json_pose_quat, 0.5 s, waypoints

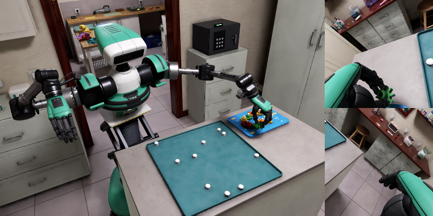R 359 -381 1148, 0 0 -100, 100 -8 0, 96, tips 15 -12 123, 21 106 124, 4 106 125, -13 107 122, -28 104 102. L 647 420 970, 1 0 -100, -95 -32 0, 13, tips 15 -32 124, 24 -60 125, 6 -60 125, -10 -43 56, -22 -42 51. Base. Camera 1177 -467 1665, -72 45 -52, 57 82 -7
{"right": {"position": [0.359, -0.381, 1.148], "rotation": [0.001, 0.736, 0.677, -0.003], "gripper": 0.096, "thumb": [0.015, -0.012, 0.123], "index": [0.021, 0.106, 0.124], "middle": [0.004, 0.106, 0.125], "ring": [-0.013, 0.107, 0.122], "little": [-0.028, 0.104, 0.102]}, "left": {"position": [0.647, 0.420, 0.970], "rotation": [0.000, -0.814, 0.581, -0.003], "gripper": 0.013, "thumb": [0.015, -0.032, 0.124], "index": [0.024, -0.060, 0.125], "middle": [0.006, -0.060, 0.125], "ring": [-0.010, -0.043, 0.056], "little": [-0.022, -0.042, 0.051]}, "base": [0.000, 0.000, 0.000]}

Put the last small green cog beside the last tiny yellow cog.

{"left": {"position": [0.606, 0.590, 0.960], "rotation": [0.001, -0.855, 0.518, -0.003], "gripper": 0.000, "thumb": [0.016, -0.041, 0.122], "index": [0.023, -0.055, 0.124], "middle": [0.006, -0.056, 0.124], "little": [-0.022, -0.042, 0.052]}}
